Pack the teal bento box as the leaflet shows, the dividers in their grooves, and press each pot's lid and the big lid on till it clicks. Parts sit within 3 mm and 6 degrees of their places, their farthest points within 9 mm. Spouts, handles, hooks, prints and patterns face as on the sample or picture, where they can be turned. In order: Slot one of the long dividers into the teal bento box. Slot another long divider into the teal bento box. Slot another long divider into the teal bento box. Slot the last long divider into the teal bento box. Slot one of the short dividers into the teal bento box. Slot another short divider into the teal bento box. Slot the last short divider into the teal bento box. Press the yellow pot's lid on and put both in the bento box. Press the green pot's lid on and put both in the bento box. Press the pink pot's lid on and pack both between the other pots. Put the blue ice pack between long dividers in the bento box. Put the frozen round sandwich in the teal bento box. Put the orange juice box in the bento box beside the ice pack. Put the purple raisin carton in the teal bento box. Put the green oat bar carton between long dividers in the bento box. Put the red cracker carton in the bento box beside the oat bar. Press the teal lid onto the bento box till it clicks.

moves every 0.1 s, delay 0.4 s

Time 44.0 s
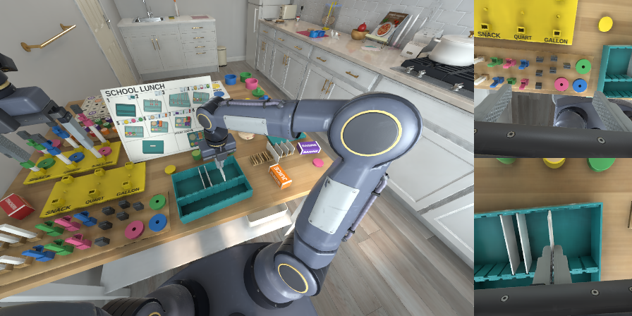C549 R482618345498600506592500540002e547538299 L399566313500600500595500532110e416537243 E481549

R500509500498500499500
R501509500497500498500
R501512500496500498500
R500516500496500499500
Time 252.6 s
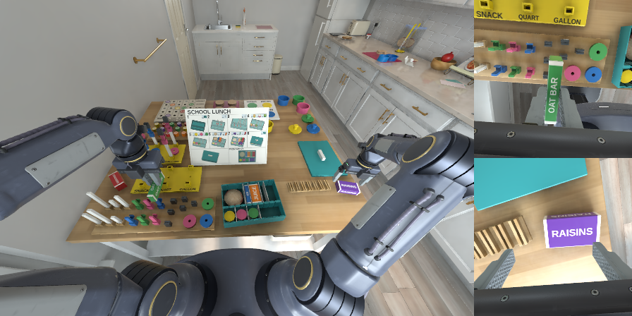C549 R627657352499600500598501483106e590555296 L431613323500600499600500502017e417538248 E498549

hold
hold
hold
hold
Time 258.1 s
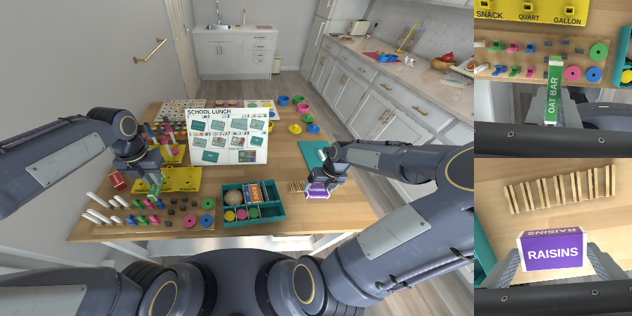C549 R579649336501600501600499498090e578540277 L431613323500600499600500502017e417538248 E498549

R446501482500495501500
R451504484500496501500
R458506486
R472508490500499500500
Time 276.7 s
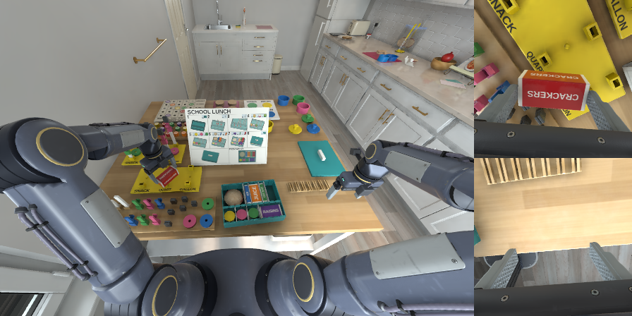C549 R597637324500600500600500503097e577538260 L419647356500600500555500583092e424545291 E498549

L529499496500520500500
L529499496500519499500
L528500497500519499500
L528500497500519500500e502501504
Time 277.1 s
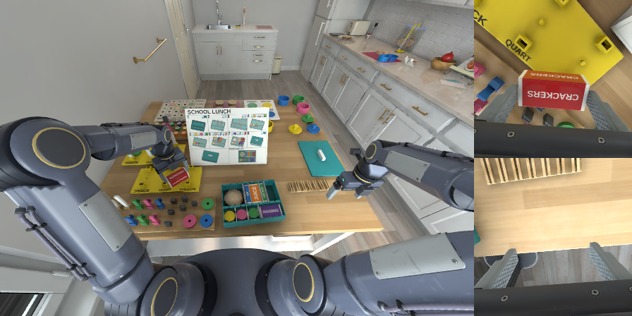C549 R597637324500600500600500503097e577538260 L433647355499600500579501562092e426544291 E498549

L528499496501519500500
L529499496500519500500
L529499496500519500500
L529499497500519499500
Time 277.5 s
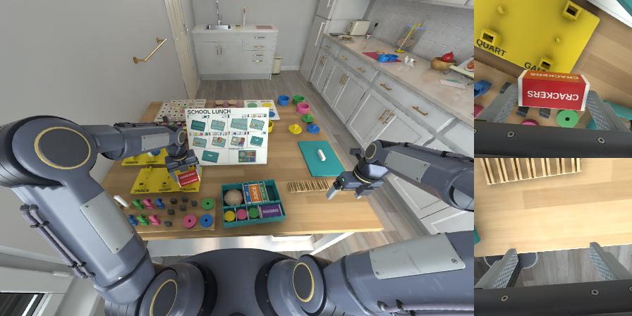C549 R597637324500600500600500503097e577538260 L444647354500600500592500540092e428544291 E498549

L528499497500519499500
L526500497500518500500
L516500497500511500500
hold
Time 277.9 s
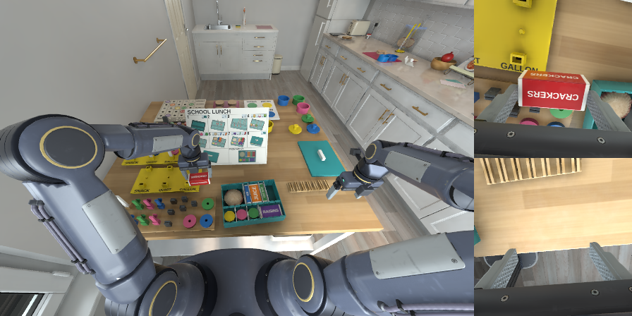C549 R597638324500600500600500503097e577538260 L458647352500600500600500509092e430544293 E498549

hold
L499499499
hold
hold
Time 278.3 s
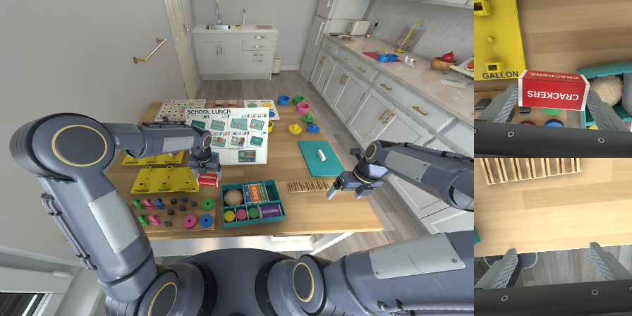C549 R597638324500600500600500503097e577538260 L466648351500600500599500488092e433545296 E498549

hold
L498500499
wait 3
L512499498500508500500
L524499497500516500500
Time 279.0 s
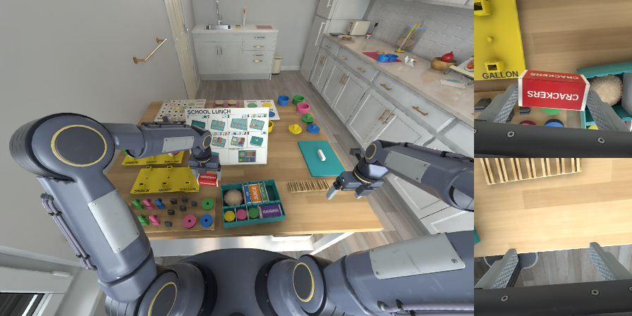C549 R597637324500600500600500503097e577538260 L466648351500600500599500488092e433545296 E498549

L530499496500520500500
L528499496501519500500
L528499496501519500500
L529499497500520500500
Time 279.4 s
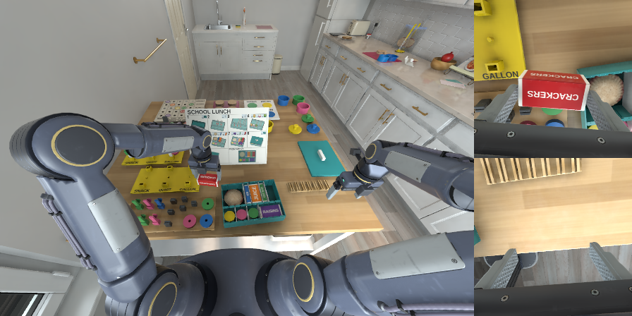C549 R597637324500600500600500503097e577538260 L468648351500600500599500484092e434545296 E498549

L528499497500519500500
L529500496500519499500
L529499496500519499500
L528499497500519500500
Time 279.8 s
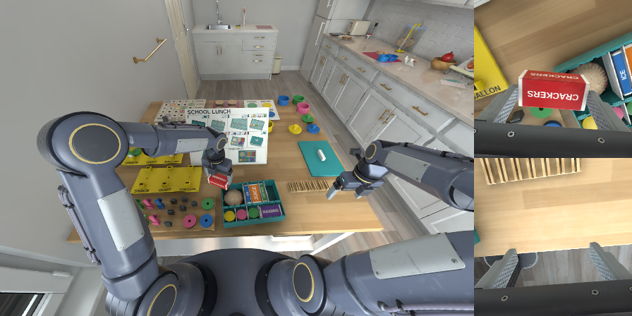C549 R597637324500600500600500503097e577538260 L479648350500600500592500460092e438546299 E498549

L528499496500519500500
L529500496500520500500
L528499496500519500500
L528499496500519499500
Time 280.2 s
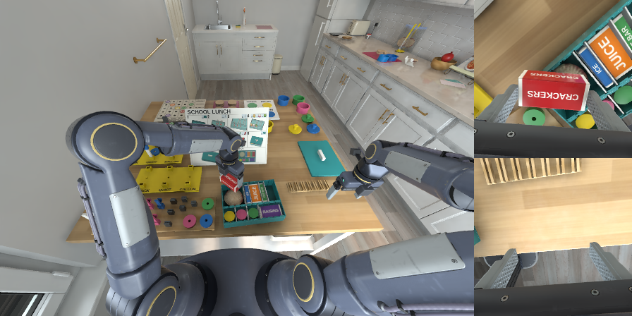C549 R597637324500600500600500503097e577538260 L493648349500600500574500433092e443549303 E498549

L529499497501519499500
L533499496501519500500
L539500495500518500500
L545501495500518500500
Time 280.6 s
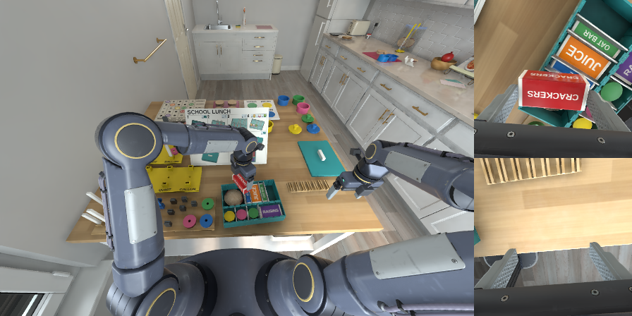C549 R597638324500600500600500503097e577538260 L504648348500600500555500417092e449552307 E498549

L545504495500513500500
L542507495500508499500
L528509496500504499500
L514508497
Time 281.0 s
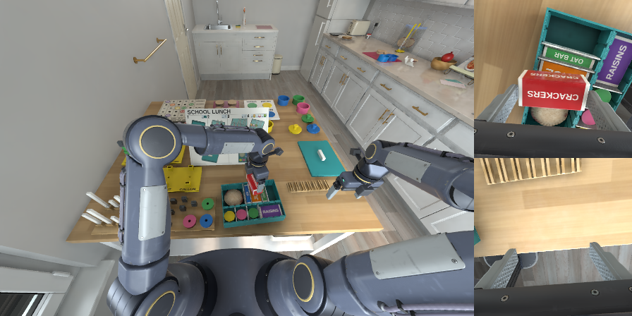C549 R597637324500600500600500503097e577538260 L520648347500600500527500404092e458556311 E498549

L504505499
hold
hold
hold
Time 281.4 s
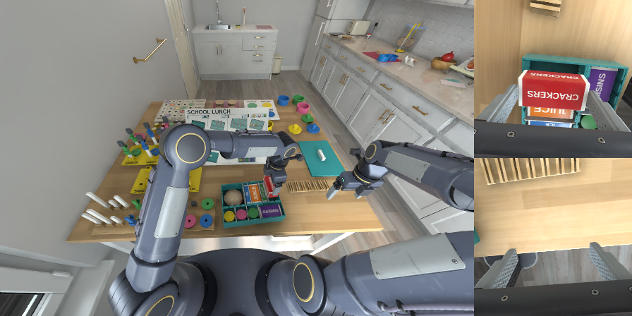C549 R597638324500600500600500503097e577538260 L535650345500600500513500401092e470562314 E498549

hold
L499502499
L499507498501500500500
L499512498
L499515498
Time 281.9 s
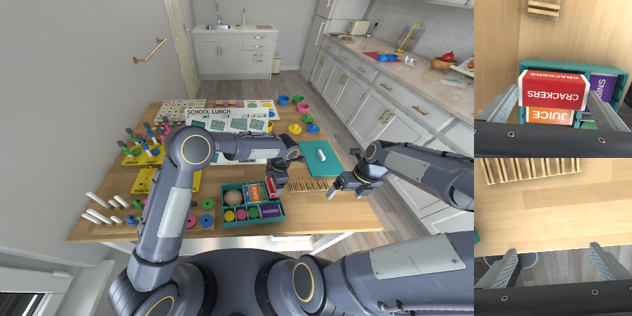C549 R597638324500600500600500503097e577538260 L538652345500600500513500401092e472563314 E498549

L499516499
L498515499
L499511499
L499507499500500500507
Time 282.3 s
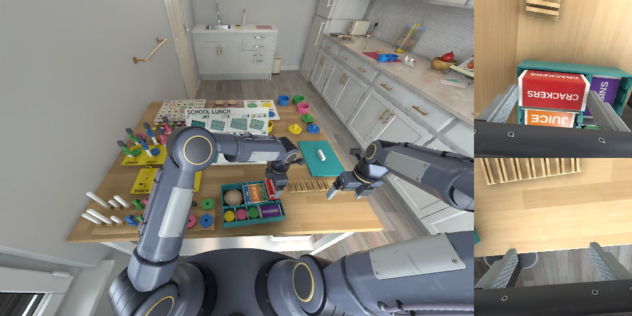C549 R597638324500600500600500503097e577538260 L538656345500600501513500401092e472564315 E498549

L499503499
hold
hold
hold
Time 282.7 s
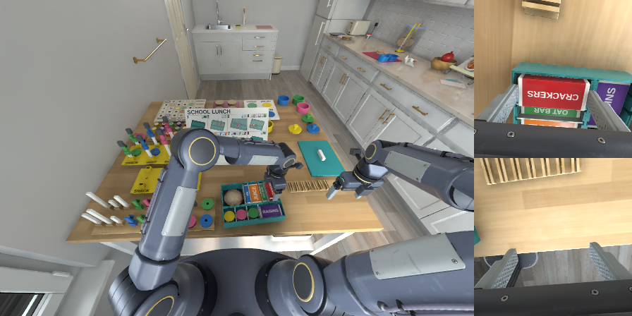C549 R597638324500600500600500503097e577538260 L538662345500600500513500401092e474567316 E498549

hold
hold
hold
R500500505500500500497 L498494499
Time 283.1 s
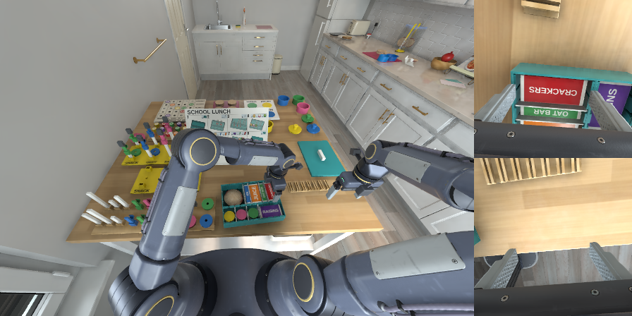C549 R597638324500600500600500503097e577538260 L538662345500600500513500401099e474567316 E498549

R502502513 L495487499500499500500
R506505526501500500500 L482481498500496500500
R510507537502500500497 L469480497500492500500
R512508546503500500500 L463483497500486500500e470481492
R513509552505500500497 L463487497500482500500
R513510554505500500500 L465490497500481500500
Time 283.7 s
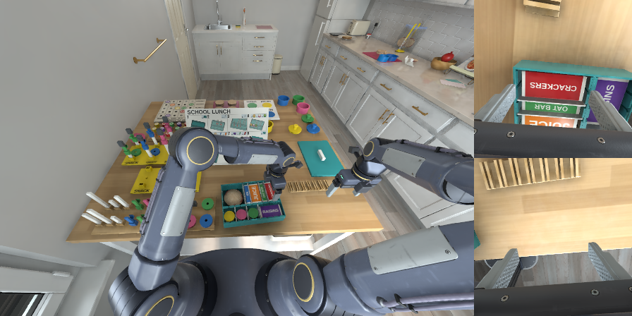C549 R598638328500600500600500503094e577538263 L536659345500600500514500401099e473566316 E498549

R514510556505500500497 L464491496500480500500
R513509555505500499500 L465493497500480500500
R514510555506500499497 L464492497500480500500
R514510554506500500500 L465492496499481501500
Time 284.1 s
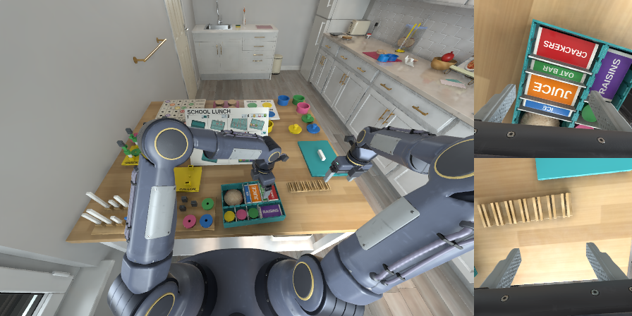C549 R604642348500600505600500503088e579542280 L521653344500600501535500406099e461557312 E498549

R514510555506500500497 L465492496499481501500
R514510555505500500500 L466492497500481500500
R513511553505500500497 L464492497500480500500
R512515549505500500500 L464492497500480500500
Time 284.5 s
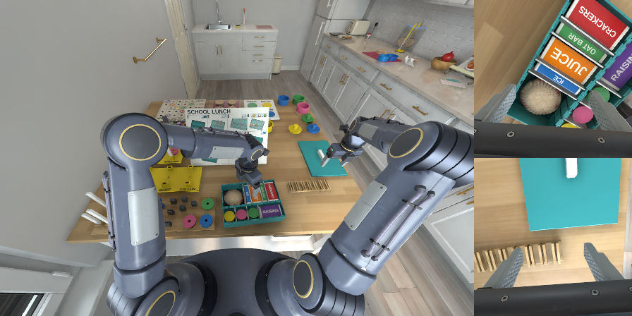C549 R610647372500599511600500503082e582552298 L507649342500600501560500420099e452551306 E498549

R510517539503500499497 L465492496500481500500
R506516524502500499500 L465492496500481500500
R502512511502500500497 L466492497500481500500
R501506503 L465492497500480501500
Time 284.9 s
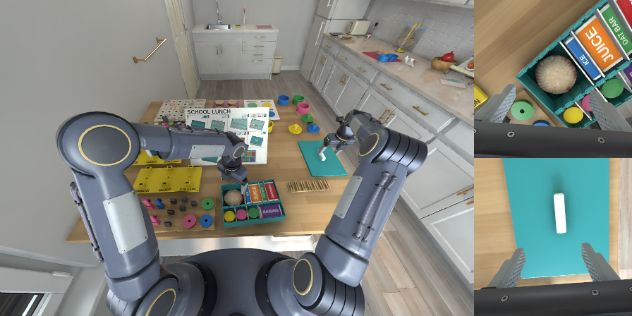C549 R615651392499599517600500503076e586568314 L494647342500600500579500438099e443546299 E498549

R500501500500500500497 L465492496500480501500
L464493497500481500500
R499498499500500499497 L462492497500481500500
L461491496500484500500
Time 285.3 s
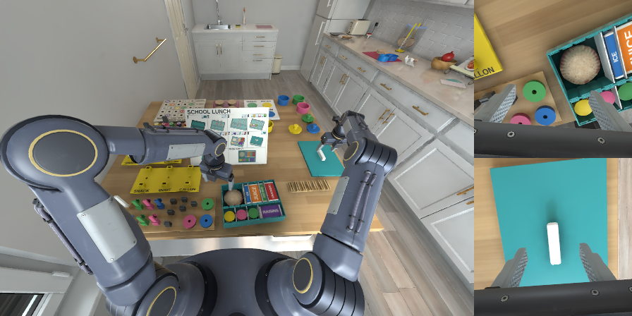C549 R619659404499598520600500503070e587583323 L479644340500600500593500463099e435542291 E498549

R499499498500500500497 L461491496500488500500
L468493497500493500500
R499499499500500500497 L480496498
L490498498
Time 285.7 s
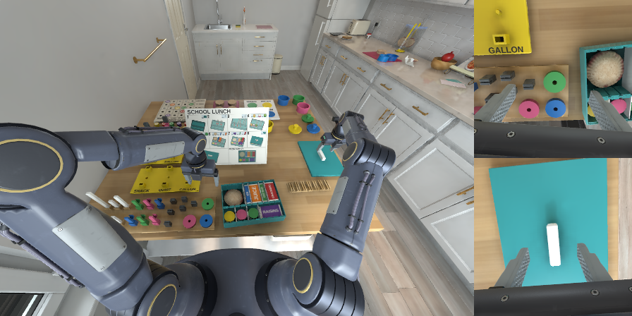C549 R619659404500598520600500503064e587584323 L462640339500600500600500494099e429540283 E498549

R500499499501500500497
hold
R500498499500500500497
R499499499
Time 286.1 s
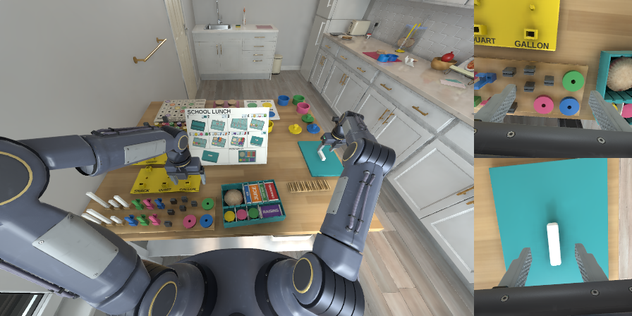C549 R619659404499598519600500503058e587584323 L451638339500600500600500503099e425539276 E498549

R499499499500500500497
hold
R499498499500500500497
hold
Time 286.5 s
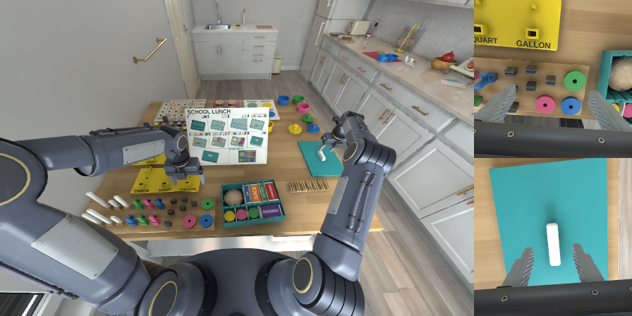C549 R619659404499598520600500503052e587583323 L451637338500600500600500503099e425539276 E498549

R499499499500500500497
hold
R500499499500500500497
hold
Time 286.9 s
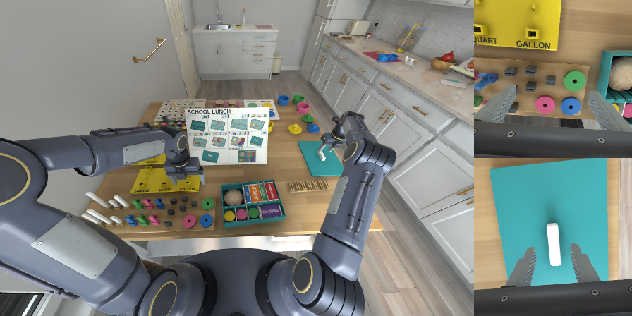C549 R619659404499598520600500503046e587583323 L451637339500600500600500503099e425539276 E498549

R499499498500500499496
R499503499
R500508500
R500516500
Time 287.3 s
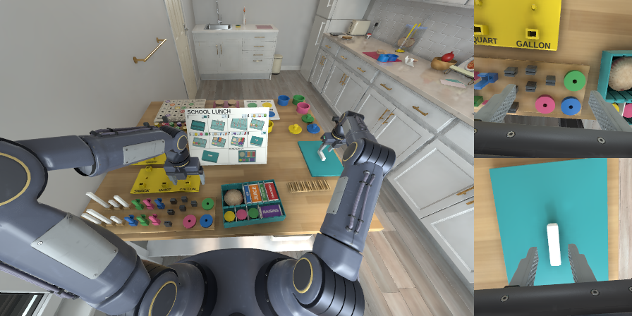C549 R619659404499598520600500503040e587584323 L451637339500600500600500503099e425539276 E498549

R500524501501500500500
R500524500
R500518499
R499509499
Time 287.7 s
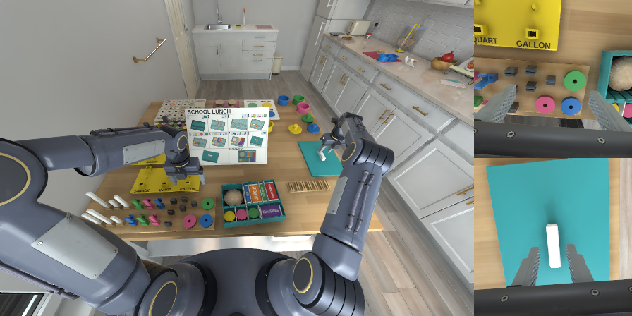C549 R619662405500598520600499503036e587584324 L451637339500600500600500503099e425539276 E498549

hold
R499500499500500500492
hold
hold
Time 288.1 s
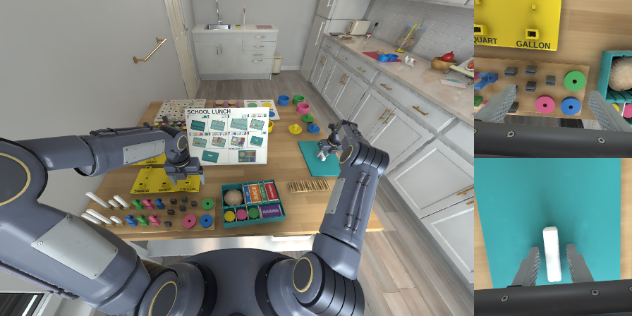C549 R619670405500598520600499503036e588589325 L451637338500600500600500503099e425539276 E498549

hold
R500500499500500500492
hold
R500500499500500500492
hold
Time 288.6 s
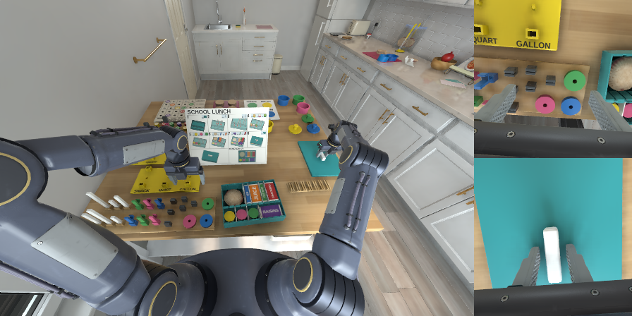C549 R619671405500598520600500503028e588589325 L451638339500600500600500503099e425539276 E498549

R499500499500500499492
hold
hold
R500494499 L495499499
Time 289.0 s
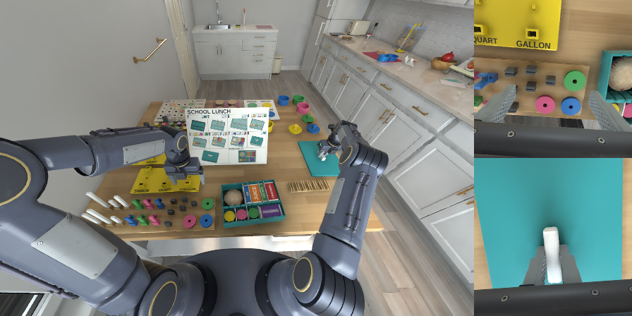C549 R619671405499598520600500503018e588589325 L451638339500600500600500503099e425539276 E498549

R500487499 L489499499
R499472499 L480499499
R498462498 L472500498
R495462493500499500500 L468500497
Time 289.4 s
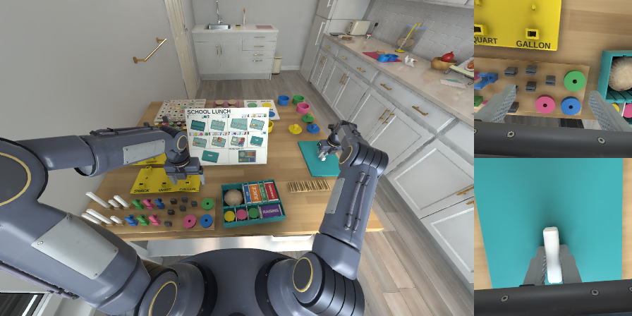C549 R619671405500598520600500503017e588589325 L451637339500600500600500503099e425539276 E498549

R490468486500498500500 L468499498
R479478474500494501500 L476499498
R471487464500490501500 L485499498
R469494461500485500500
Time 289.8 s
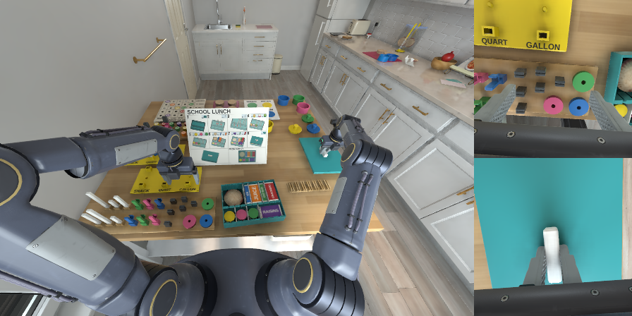C549 R619664405500598520600499503017e587585324 L445637338500600500600500502099e422539274 E498549

R470497462500482500500 L498500499
R471499464500482500500
R471499464500481500500
R471498465500481501500 L499499499
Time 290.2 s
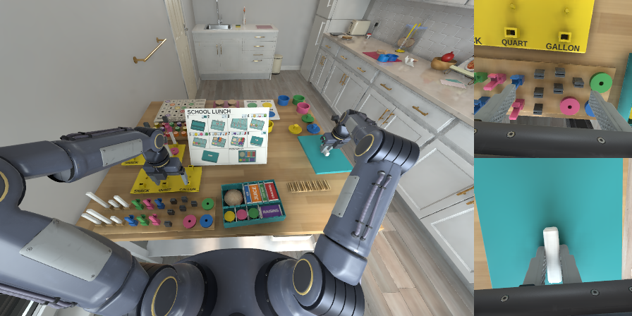C549 R612653395498598520599500511017e585569315 L434637338500600500600500502099e421539271 E498549

R471498466499482501500
R469499467499481500500
R468499469500481500500
R466498469500481500500
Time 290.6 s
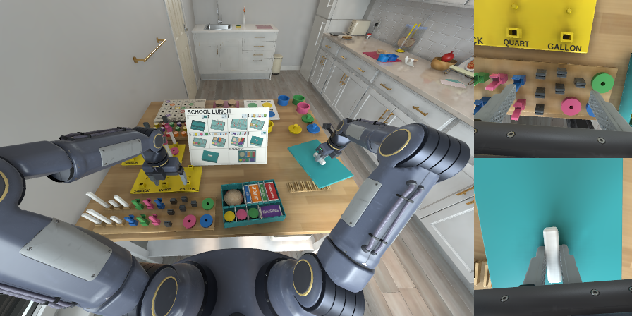C549 R599652380493598520593499538017e585556302 L433637338500600500600500503099e421539271 E498549

R466498471500482500500
R464499472500481500500
R463499474500481500500
R462499476499481500500
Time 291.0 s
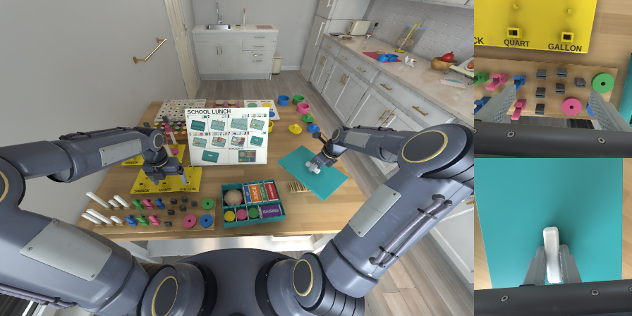C549 R586652367488598516578499562017e584550293 L433637338500600500600500503099e421539271 E498549

R462499478499482501500
R461499479500482501500
R460498481500482500500
R459498483500482500500
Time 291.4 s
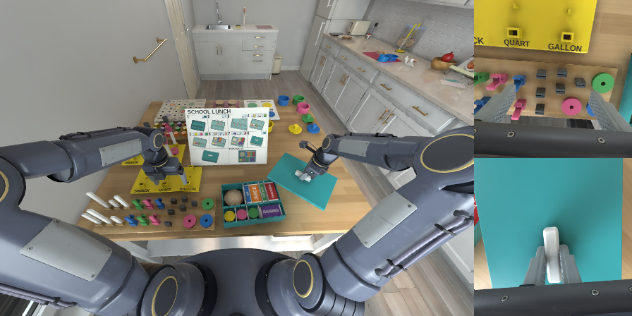C549 R571652355484598513558499581017e582545286 L433637338500600500600500503099e421539272 E498549

R458499484500481500500
R459499485500481501500
R459499486500482501500
R456499485500482500500
